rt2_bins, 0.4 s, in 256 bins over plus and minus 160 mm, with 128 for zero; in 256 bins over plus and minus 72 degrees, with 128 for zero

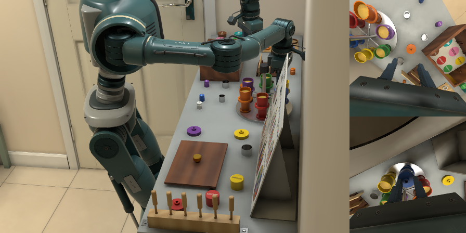R 552 -73 117, 0 1 -100, -40 -92 -1, 29. L 473 135 168, -1 0 -100, -36 93 0, 54. Base. Camera 251 -1705 1009, -4 86 -52, 100 -1 -8

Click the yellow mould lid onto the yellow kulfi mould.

0 82 95 143 128 128 128 187 128 128 128 128 128 128 130 128 128 128
